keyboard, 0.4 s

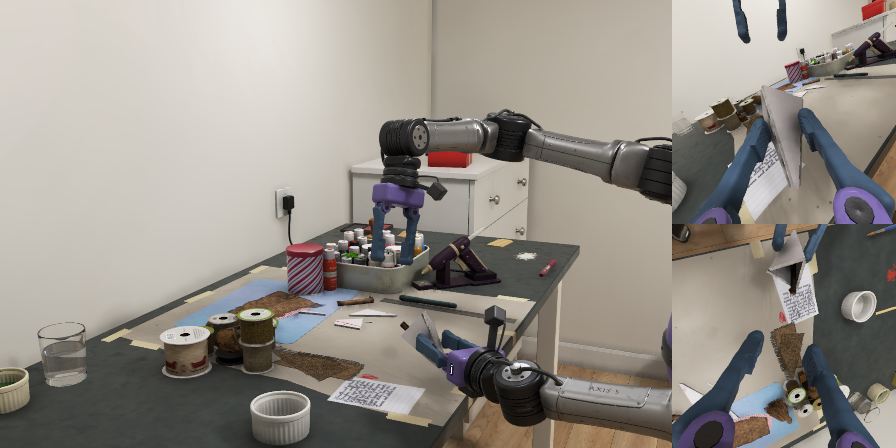R 94 337 1255, -12 95 -28, -82 -26 -51, 47. L 157 452 1127, -45 0 90, 89 7 45, 34. Camera 550, 0 22 98, 100 2 0

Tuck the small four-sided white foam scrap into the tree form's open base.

R> d2 f1 w61 k17 e8 l20 L> f34 w33 k20 e5 l2 x1
